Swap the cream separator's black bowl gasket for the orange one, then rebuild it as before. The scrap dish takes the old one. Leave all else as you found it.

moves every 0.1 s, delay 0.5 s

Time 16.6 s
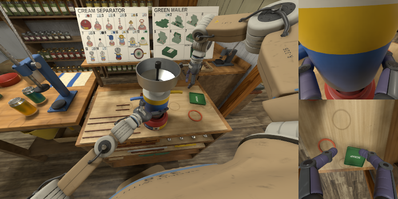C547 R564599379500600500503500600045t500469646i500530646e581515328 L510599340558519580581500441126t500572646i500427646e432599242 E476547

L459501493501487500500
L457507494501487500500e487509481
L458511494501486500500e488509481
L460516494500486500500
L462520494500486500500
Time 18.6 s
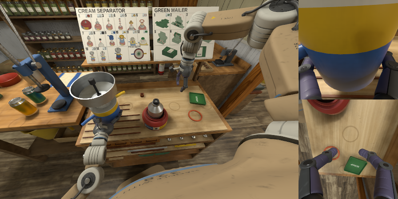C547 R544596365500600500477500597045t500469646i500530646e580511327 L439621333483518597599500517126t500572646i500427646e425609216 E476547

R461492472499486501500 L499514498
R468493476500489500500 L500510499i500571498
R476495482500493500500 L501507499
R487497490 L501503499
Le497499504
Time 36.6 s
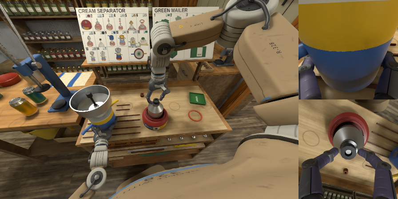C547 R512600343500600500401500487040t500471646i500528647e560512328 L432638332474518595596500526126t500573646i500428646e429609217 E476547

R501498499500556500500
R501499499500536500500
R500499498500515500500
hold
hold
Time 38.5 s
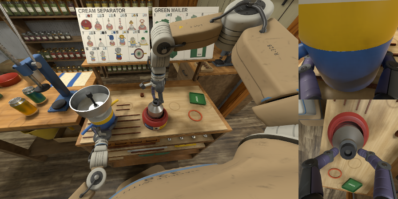C547 R512600343500600500461500592032t500476646i500524647e561514329 L432638332474518595596500527126t500573646i500428646e429609217 E476547

R500499498500439500500t500515494i500478491
R500498498500439500500t500515494i500478491
R500498499500440499500t500515495
R500498499500439499500
R500498498500439500500
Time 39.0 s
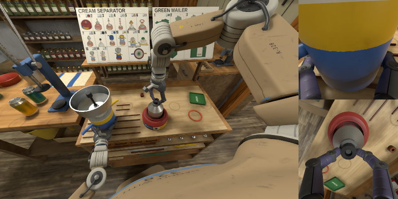C547 R512600343500600500420500560028t500478646i500523647e560510328 L432638332474518595596500527126t500573646i500428646e429609217 E476547

R501498498500440500500
R500498499500440500500e498499499
R500498499500439500500
R501498498500440500500e499502501
R501498498500439500500
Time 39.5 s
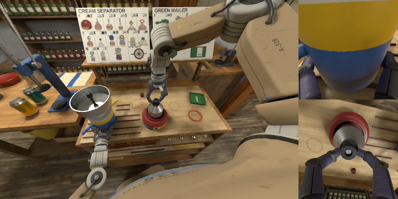C547 R512600343500600500410500455027t500478646i500522647e559507326 L432638332474518595596500526126t500573646i500428646e429609217 E476547

R500498499500440500500e499502501
R500498499500438500500
R501498499500439500500e499502501
R501498498501440500500
R501498499501441500500e499502501
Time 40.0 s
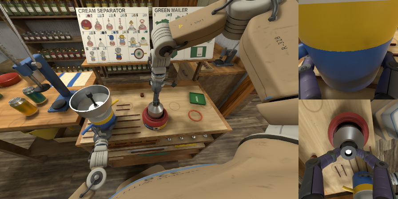C547 R512600343500600500498500400027t500478646i500522647e559506326 L432638332474518595596500526126t500573646i500428646e429609217 E476547

R501498499500439500500
R500498499500439500500e497501500
R500498499500440500500e498501500
R501498499500440500500 Lt500458504i500575495
R501498499500439500500e498501500
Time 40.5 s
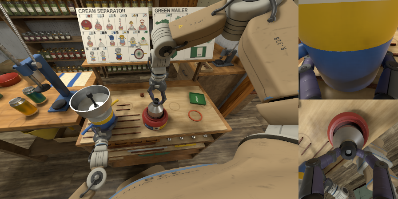C547 R512600343500600500593500463027t500478646i500522647e559506326 L432638332474518595596500526126t500573646i500428646e429609217 E476547

R500498499500440500500
R500498499500439500500
R500498499501443500500
R500498499501464500500
hold
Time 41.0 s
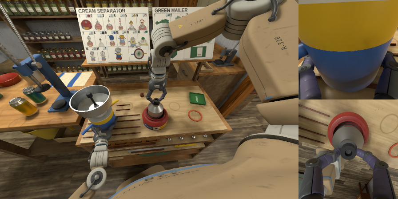C547 R512600343500600500582500557027t500478646i500522647e559505325 L432638332474518595596500527126t500573646i500428646e429609217 E476547

hold
R500498499500500500500
hold
Rt500512496i500483494
R500498499500501500500t500504499i500494499
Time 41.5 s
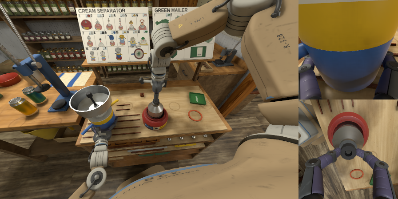C547 R512600343500600500509500600027t500478646i500522647e558503324 L432638332474518595596500527126t500573646i500428646e429609217 E476547

R500498499500503500500t500499500i500501500
R500498499500506500500t500497500i500503500
R500499499500513500500t500495500i500505500
R500499499500531500500t500495500i500505500
R501499498500549500500i500503500
R501499498500559500500t500499500
R500499498500560500500
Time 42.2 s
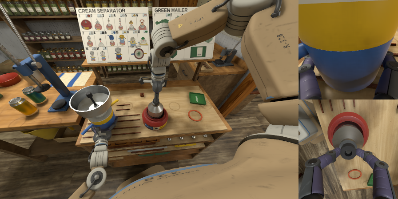C547 R512600343500600500512500599030t500476646i500523647e558503324 L432638332474518595596500527126t500573646i500428646e429609217 E476547

R500498499501561500500
R500498499501560499500
R501499499500561500500
R500499499500561500500e500507503
R501499498500562500500e499503501
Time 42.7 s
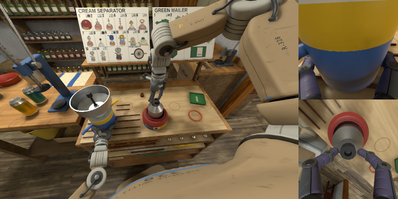C547 R512600343500600500583500556040t500471646i500528647e560507327 L432638332474518595596500527126t500573646i500428646e429609217 E476547

R500499498500562500500e498500500
R500499499500561500500
R500498499500560500500e497500500
R500499499500560500500 Lt500457505i500573496
R500498498501560500500e498498499
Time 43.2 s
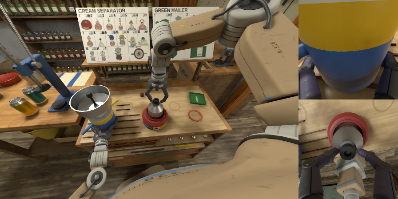C547 R512600343500600500593500463040t500471646i500528647e560511328 L432638332474518595596500527126t500573645i500428646e429609217 E476547

R500499498500560500500
R500498499500561500500e498498499
R500499499500561500500
R500499499500560500500e498501500
R500499499500561500500e499500500
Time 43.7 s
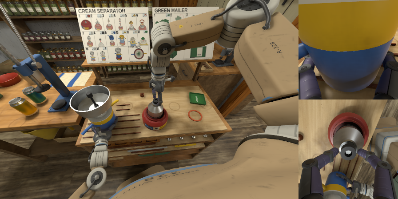C547 R512600343500600500509500400040t500471646i500528647e561512328 L432638332474518595596500526126t500574645i500428647e429609217 E476547

R500498499500560500500
R500498498500561500500e498500500
R500499498500561500500e498498499
R500499499501561500500e498497499
R500499499501560500500
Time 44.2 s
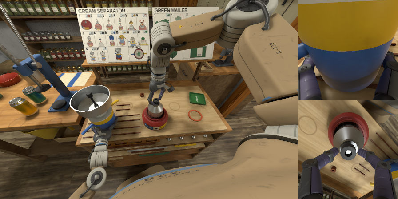C547 R512600343500600500415500447040t500471646i500528647e560511328 L432638332474518595596500526126t500574645i500428647e429609217 E476547

R500498499500560500500e500505502
R501499498500556501500
R501499498500537500500
R500499499500514500500
R499498499500502500500
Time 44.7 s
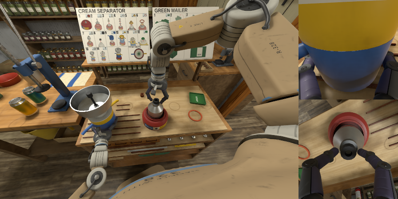C547 R512600343500600500421500561040t500471646i500528647e560512328 L432638332474518595596500526126t500574645i500429647e429609217 E476547

hold
Rt500506500i500494500
R500499499500499500500
R500499499500497500500t500506500i500494500
R500499498500494500500i500494500
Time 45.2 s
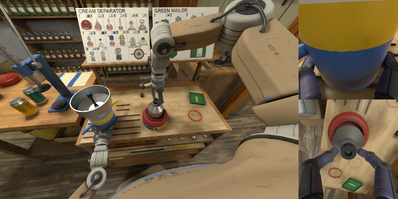C547 R512600343500600500463500593040t500471646i500528647e561514329 L432638332474518595596500526126t500574645i500429647e429609217 E476547

R500499498501487500500t500504498i500495498
R500499499500469500500t500509496i500487495
R500499499500450500500t500514495i500479492e497493497
R500498499500442500500t500515495i500478492
R500498499500439500500
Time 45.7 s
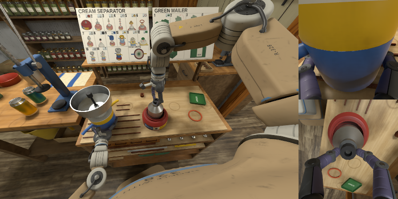C547 R512600343500600500459500591030t500476647i500523647e561514329 L432638332474518595596500526126t500574645i500429647e429609217 E476547

R500498499500440500500e495490495
R500498498500440500500
R500498498500440500500
R500498499500440500500
R500498499500440500500
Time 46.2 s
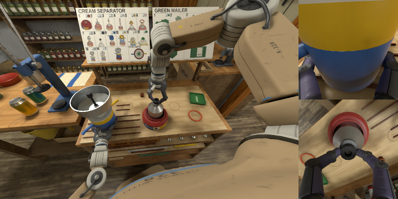C547 R512600343500600500405500530027t500478646i500522646e560511328 L432638332474518595596500526126t500574645i500429647e429609217 E476547

R500498498500440500500e497498499
R500498498500440500500e499501501
R500498499500439500500
R500498499500438500500e499501500
R500498498501439500500
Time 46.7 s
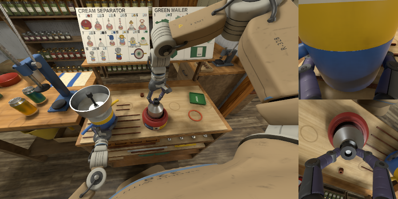C547 R512600343500600500429500429027t500478646i500522646e559506326 L432638332474518595596500526126t500574645i500429647e428609217 E476547

R501498499501441500500e500502501
R501498499500439500500
R500498499500438500500e498502501
R500498499500439500500
R500498499500439500500e499502501
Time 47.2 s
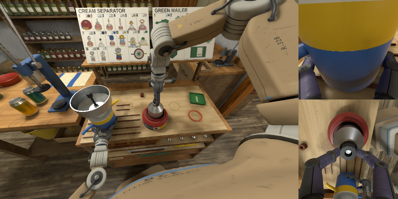C547 R512600343500600500540500408027t500478646i500522646e559505325 L432638332474518595596500526126t500574645i500429647e429609217 E476547

R500498499500440500500 Lt500456504i500572496
R500498499500439500500e499502501
R500498498500440500500
R500498499500439500500e498501500
R500498499500438500500
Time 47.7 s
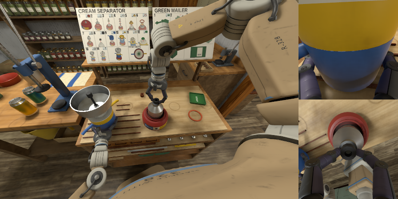C547 R512600343500600500600500495027t500478646i500522646e559506326 L432638332474518595596500526126t500574645i500429647e429609217 E476547

R500498499500439500500
R500498499500443500500
R500498499500463500500
hold
R500498498500497500500
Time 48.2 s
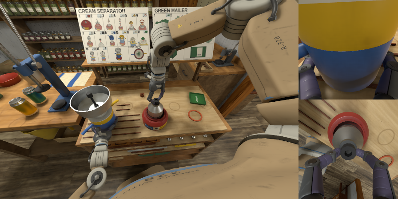C547 R512600343500600500560500580027t500478646i500522646e558505325 L432638332474518595596500526126t500573645i500428647e429609217 E476547

hold
Rt500511497i500484495
R500498499500501500500t500504499i500494498
R500498499500503500500t500499500i500501500
R500499499500507500500t500497500i500503500
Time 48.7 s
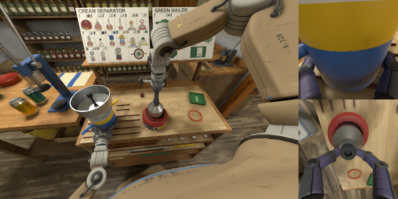C547 R512600343500600500509500600027t500478646i500522646e557503324 L432638332474518595596500526126t500573645i500428647e429609217 E476547

R500499499501513500500t500495500i500505500
R501498498501529500500
R500498498500546500500t500498500
R500499499500554500500
R500499499500557500500
R500499499501557500500
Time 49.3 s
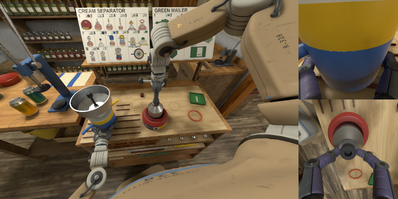C547 R512600343500600500519500598034t500474646i500525647e557503324 L432638332474518595596500526126t500573645i500428647e429609217 E476547

R500499499501556500500
R500499498500556500500t500499500
R501499498500556500500
R501499499500555500500
R500498499500555500500e498500500
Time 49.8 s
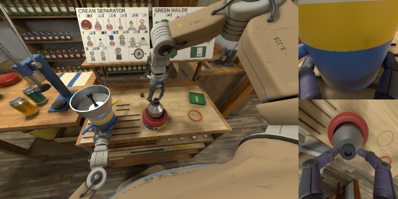C547 R512600343500600500585500552039t500472646i500528647e559508327 L432638332474518595596500526126t500573645i500428647e429609217 E476547

R499498499500555500500
R499498498501557500500e497498499
R500499498501557500500e498499499 Lt500455505i500571497
R500499498500556500500e498500500
R500499499500557500500e498500500
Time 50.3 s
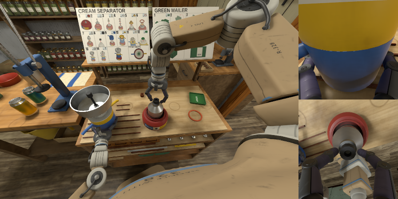C547 R512600343500600500589500455040t500471646i500528647e561512328 L432638332474518595596500526126t500573645i500428647e429609217 E476547

R500498499500555500500
R500498499500556500500e498499499
R500499499500555500500
R500499498500556500500e499502501
R501499498500557500500e499499500
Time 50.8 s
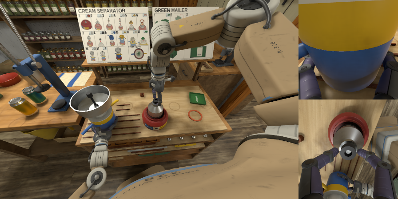C547 R512600343500600500507500400040t500471646i500528647e560511328 L432638332474518595596500526126t500573645i500428647e429609217 E476547

R500499499500556500500
R500498499500552500500e498499499
R500498499500534500500
R500498498501513500500
hold
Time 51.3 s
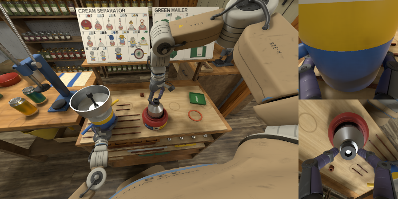C547 R512600343500600500419500441040t500471646i500528647e560511328 L432638332474518595596500526126t500573645i500428647e429609217 E476547

R500499499500500500500
hold
hold
R500499498500499500500t500505500i500495500
R500499498500497500500
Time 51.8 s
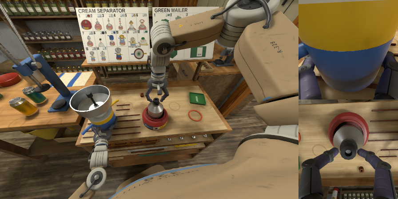C547 R512600343500600500400500497040t500471646i500528647e560511328 L432638332474518595596500526126t500573645i500428647e429609217 E476547

R500498499500494500500t500505500i500495500
R500498499500487500500t500505500i500495500
R500498499500470500500t500503499i500496499e497493497
R500499498500454500500t500507497i500488496
R500499499500445500500t500512495i500480492
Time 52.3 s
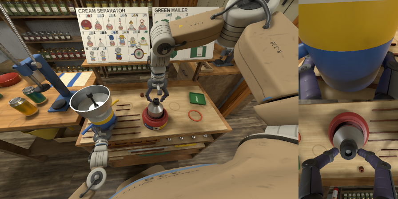C547 R512600343500600500400500497035t500474646i500526647e560511328 L432638332474518595596500526126t500573645i500428647e429609217 E476547

R500498499500444500500t500514495i500478492
R500498499500443500500
R500498498500444500500
R500498499500444500500
R500498499500443500500e499500500
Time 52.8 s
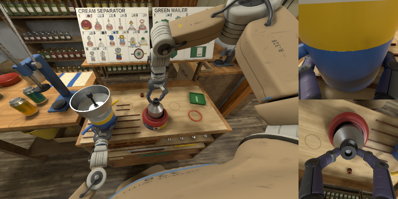C547 R512600343500600500414500448028t500477646i500522646e559508327 L432638332474518595596500526126t500573645i500428647e429609217 E476547

R500498499500444500500
R500498499500443500500e500502501
R500498499500443500500
R500498499500444500500e499500500
R500498498500443500500e501502501
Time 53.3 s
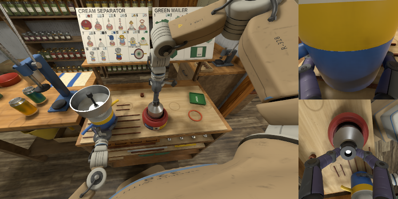C547 R512600343500600500500500400027t500478645i500522646e558506325 L432638332474518595596500526126t500573645i500428647e429609217 E476547

R500498498500443500500
R501498499500443500500e499501500
R500498499500444500500
R500499499500444500500e499502501
R500498499500444500500
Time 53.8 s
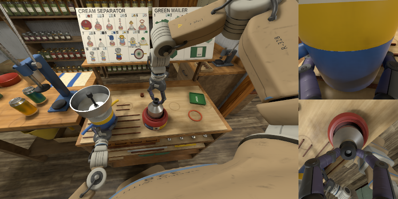C547 R512600343500600500590500457027t500478645i500522646e558506326 L432638332474518595596500526126t500573645i500428647e429609217 E476547

R500498499500443500500e500502501 Lt500454504i500570497
R500498498500444500500
R500499498500444500500
R500498499500448500500
R500497499500466500500
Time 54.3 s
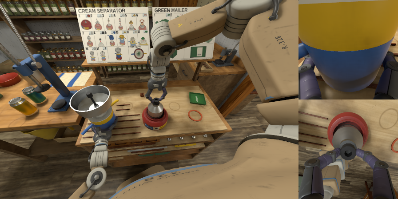C547 R512600343500600500583500556027t500478645i500522646e558505325 L432638332474518595596500526126t500573645i500428647e429609217 E476547

R500495499500487500500
R500494498
R500493498
hold
R500497499
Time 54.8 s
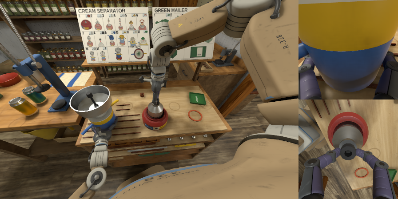C547 R512599343500600500511500599027t500478645i500522646e558503324 L432638332474518595596500526126t500573645i500428646e429609217 E476547

hold
hold
R504489500500503500500
R510481502500506500500
R528486507500511500500
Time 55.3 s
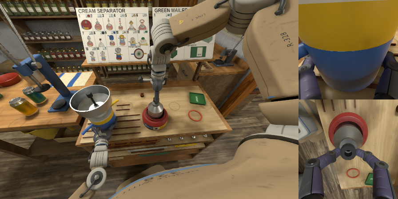C547 R512597343500600500506500600027t500478645i500522646e558502323 L432638332474518595596500526126t500573645i500428646e429609217 E476547

R544498513500516500500
R548517515500520500500
R543533513500523500500e532530513
R536545510500524500500e528543516
R531548509501523499500e522543513
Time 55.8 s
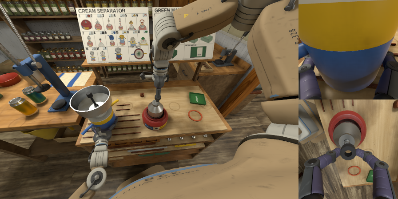C547 R517593345500600500515500599027t500478645i500522646e564500323 L432638332474518595596500526126t500573645i500428647e429609217 E476547

R529549508501523499500e518544510
R529550507501523500500e518542506
R529550508501522500500
R527548508501520500500
R519540505501516500500
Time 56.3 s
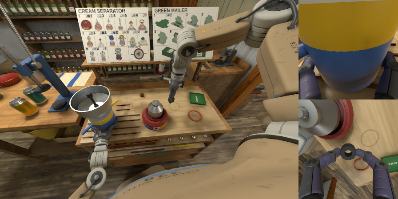C547 R538610352500600500552500585027t500478645i500522646e580515328 L431638332474518595596500526126t500573645i500428646e428609217 E476547

R511533502501511500500
R504523500501505500500
R500514499
R499506499
hold
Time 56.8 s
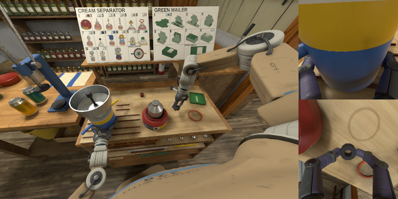C547 R552636356500600500580500560027t500478645i500522646e587533330 L431637332474518595596500526126t500573645i500428646e428609217 E476547

hold
Lt500453505i500569498
hold
R499498499
hold
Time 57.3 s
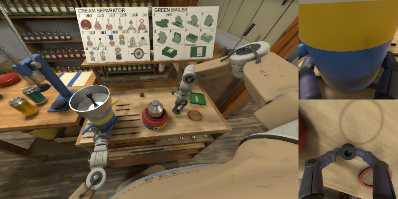C547 R553644357500600500582499557027t500478645i500521646e586538331 L431637332474518595596500526126t500573645i500428646e428609217 E476547

R499498499
R499498499
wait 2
Rt500507498i500489497
R499497499t500501500i500499500
R499495499t500498500i500502500
R500492498t500496500i500504500
R500484498t500489500i500510500
R498474498t500489500i500511500
R488462496t500493500i500508500
R478454492
R471451489
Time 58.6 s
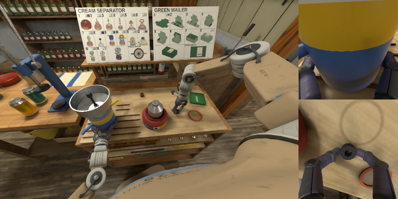C547 R553643357500600500582500557031t500476646i500524647e586537331 L431637332474518595596500526126t500573646i500428646e428609217 E476547

R469450488
R467448488e479469499
R467449488
R467451488
R465454487499500500500e471468493
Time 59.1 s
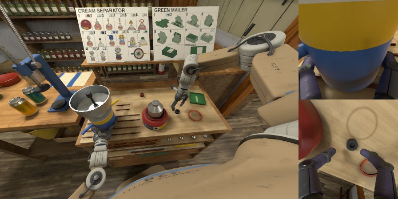C547 R547626355500600501582499557052t500465646i500534647e586527330 L431637332474518595597500526126t500573646i500428646e428609217 E476547

R459467485e464474494
R455484484
R461497486
R473503489
R487502494
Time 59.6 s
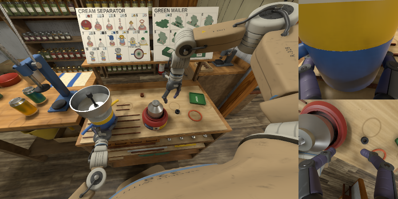C547 R530600349500600501582499557052t500465646i500534647e575511328 L432638332474518595596500526126t500573646i500428646e428609217 E476547

hold
hold
hold
hold
hold
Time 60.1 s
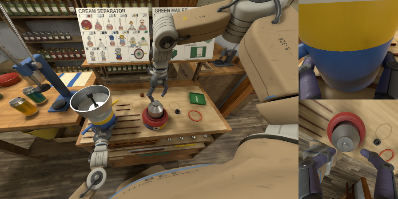C547 R512595343501600500582499557052t500465646i500534647e560508327 L432638332474518595596500526126t500573646i500428646e429609217 E476547

R501499499
hold
hold
hold
R500509498
R500519498
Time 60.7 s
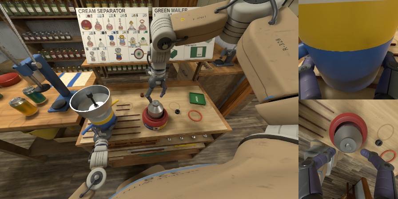C547 R512595343500600500582500557052t500465646i500534647e561508327 L432638332474518595596500526126t500573646i500428646e428609217 E476547

R500523498
R500518499
R500510499
hold
R501499498
hold
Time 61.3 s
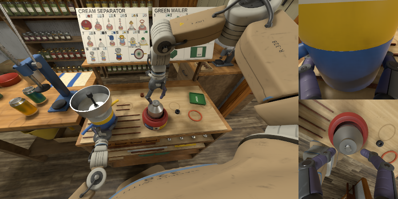C547 R512601343500600500582500557052t500465646i500534647e560512329 L432638332474518595596500526126t500573646i500428646e428609217 E476547

hold
Rt500505500i500495500
hold
Rt500505500i500495500
Rt500505500i500495500
